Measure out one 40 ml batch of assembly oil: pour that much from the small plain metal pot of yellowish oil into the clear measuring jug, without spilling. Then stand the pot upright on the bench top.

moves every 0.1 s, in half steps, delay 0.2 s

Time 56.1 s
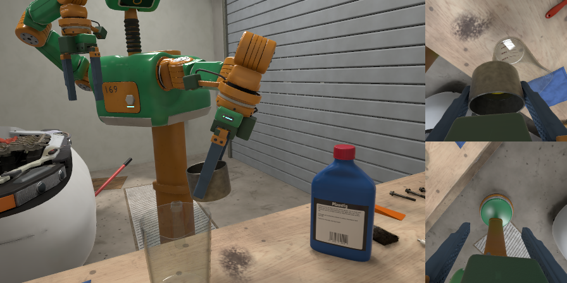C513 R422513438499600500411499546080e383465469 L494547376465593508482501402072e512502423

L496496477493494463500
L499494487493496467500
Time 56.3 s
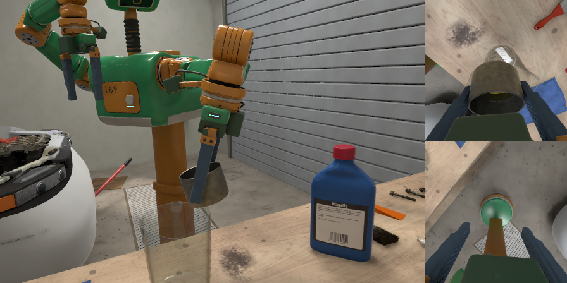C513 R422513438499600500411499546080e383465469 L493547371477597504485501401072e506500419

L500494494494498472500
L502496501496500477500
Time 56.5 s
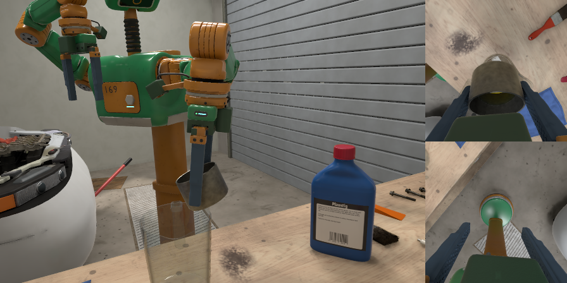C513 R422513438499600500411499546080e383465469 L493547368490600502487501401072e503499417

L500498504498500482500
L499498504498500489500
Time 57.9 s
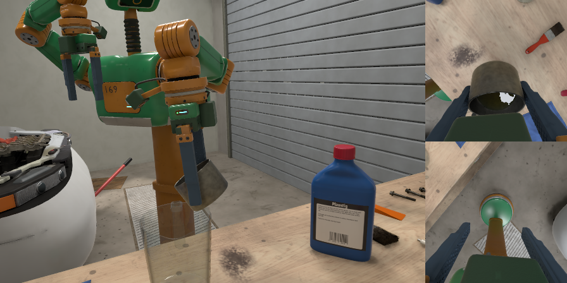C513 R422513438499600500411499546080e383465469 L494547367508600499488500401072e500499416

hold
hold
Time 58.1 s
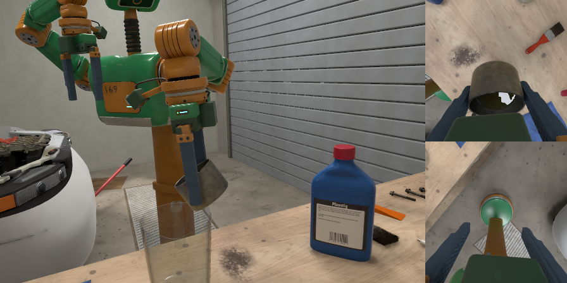C513 R422513438499600500411499546080e383465469 L494546367508600499488500401072e500499416

hold
hold
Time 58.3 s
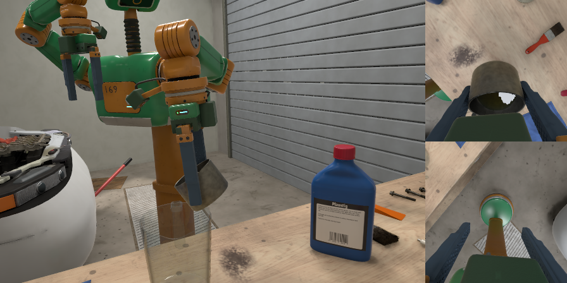C513 R422513438499600500411499546080e383465469 L494546367508600499488500401072e500499416

hold
L500498506498500493500
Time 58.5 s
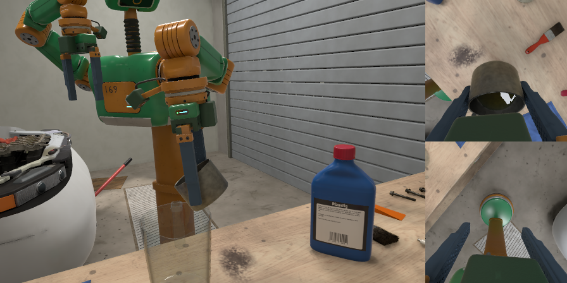C513 R422513438499600500411499546080e383465469 L494546367508600499488500401072e500499416

L500496504498500489500
L500496504497500484500
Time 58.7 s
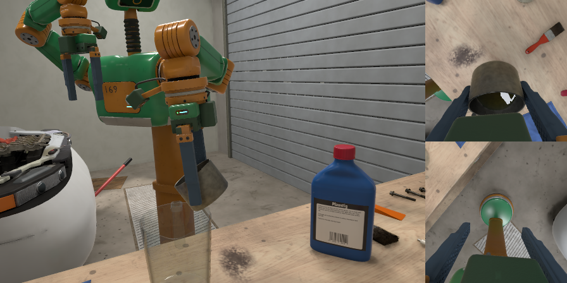C513 R422513438499600500411499546080e383465469 L494546367508600499488500401072e500499416

L500496504496500481500
L500496504496500481500
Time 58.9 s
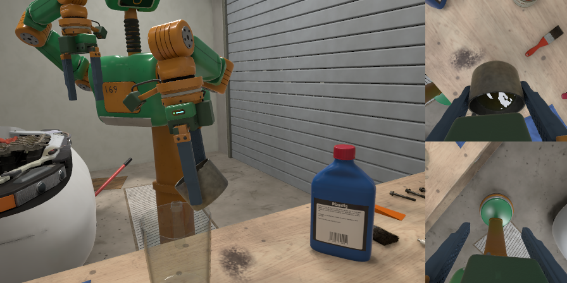C513 R422513438499600500411499546080e383465469 L494546367514599498488500401072e500499416

L500496504497500484500
L499496504497500484500
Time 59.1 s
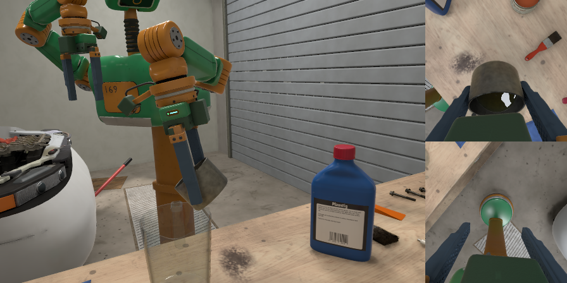C513 R422513438499600500411499546080e383465469 L494546367521598497488500401072e499500416

L499498504499500485500
L498498506499500487500
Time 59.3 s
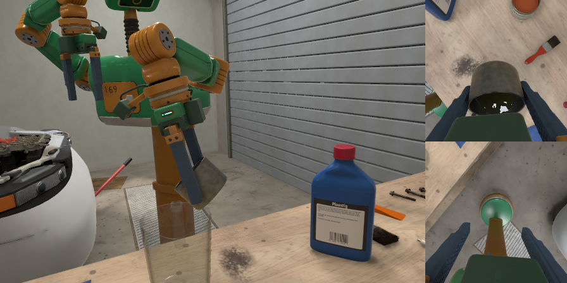C513 R422513438499600500411499546080e383465469 L494546367525597497488500401072e498500416

L500498506497500486500
L500498504497500484500
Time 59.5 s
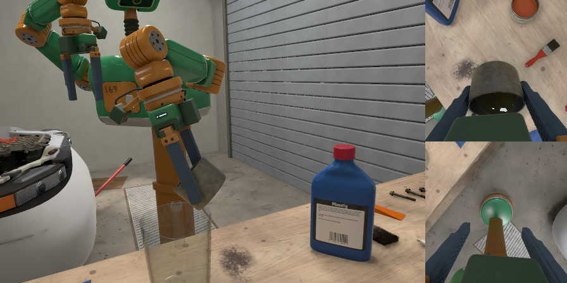C513 R422513438499600500411499546080e383465469 L494546367531595496488500401072e496500415

L500498504497500484500
L499496504497500486500
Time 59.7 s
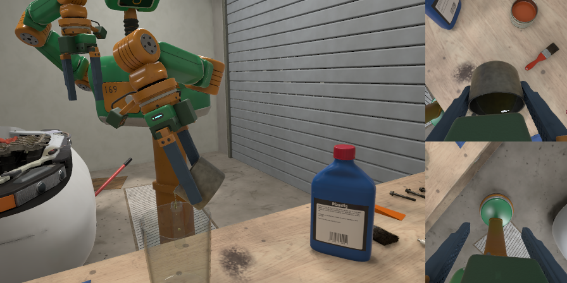C513 R422513438499600500411499546080e383465469 L494546367537593495488500401072e496500415

L498498506499500487500
L498498506499500487500e483494494
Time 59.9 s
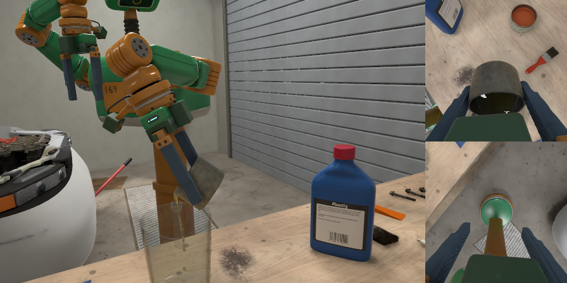C513 R422513438499600500411499546080e383465469 L494546367541591495488500401072e494500414

L499498504499500487500
L499498504498500489500
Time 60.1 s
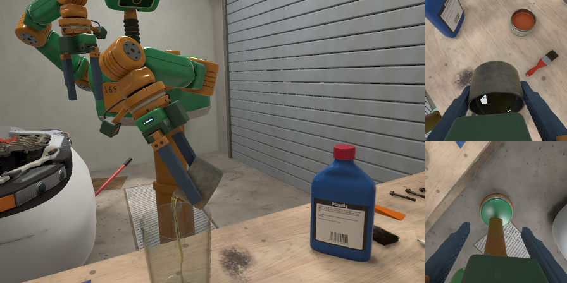C513 R422513438499600500411499546080e383465469 L494546367546588494488500401072e493501414

L500498506498500489500
L500498506497500490500
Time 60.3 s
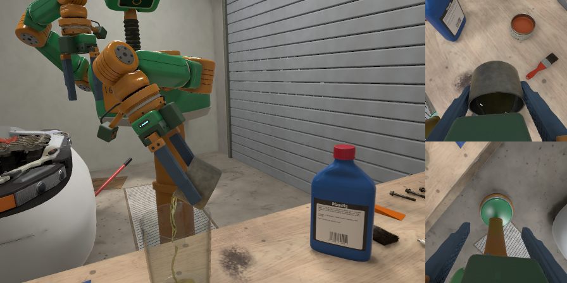C513 R422513438499600500411499546080e383466469 L494546367550586494488500401072e492500414

L499498504498500493500
L499498504500500494500e486494497
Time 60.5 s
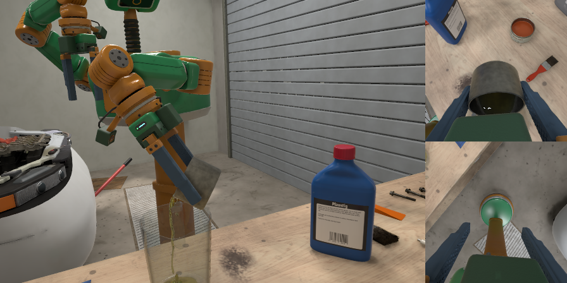C513 R422513438499600500411499546080e383465469 L494546367554584493488500401072e491500414

L499498504498500493500e490492498
hold
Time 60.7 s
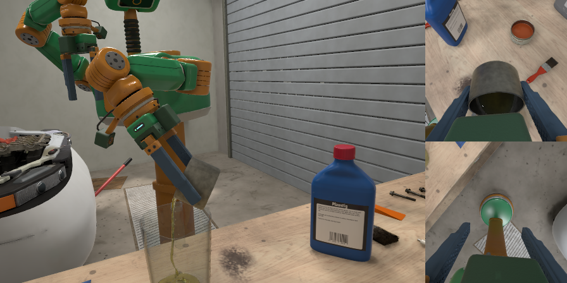C513 R422513438499600500411499546080e383465469 L494546367555583493488500401072e490500413

hold
hold
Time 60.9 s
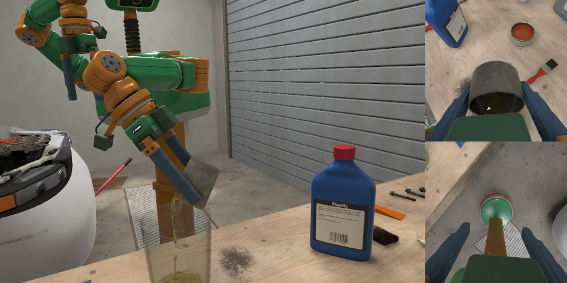C513 R422513438499600500411499546080e383465469 L494546367558581493488500401072e489499413

hold
hold
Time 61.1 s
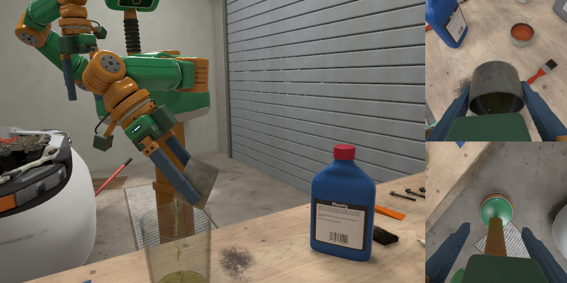C513 R422513438499600500411499546080e383465469 L494546367558581492488499401072e489499413

hold
hold
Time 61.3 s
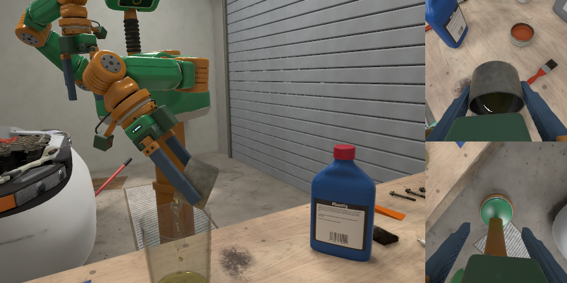C513 R422513438499600500411499546080e383465469 L494546367558581492488499401072e489499413

hold
hold
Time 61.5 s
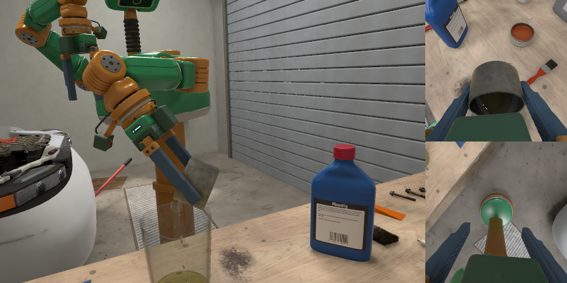C513 R422513438499600500411499546080e383465469 L494546367558581493488499401072e489499413

hold
hold
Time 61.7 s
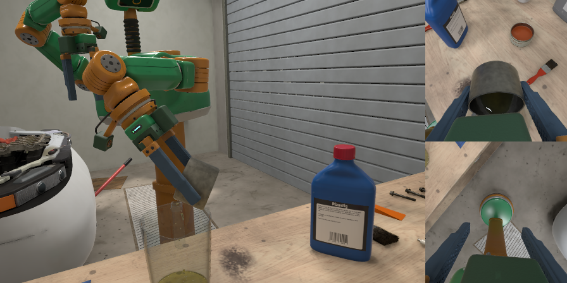C513 R422513438499600500411499546080e383465469 L494546367558581493488499401072e489499413

hold
hold
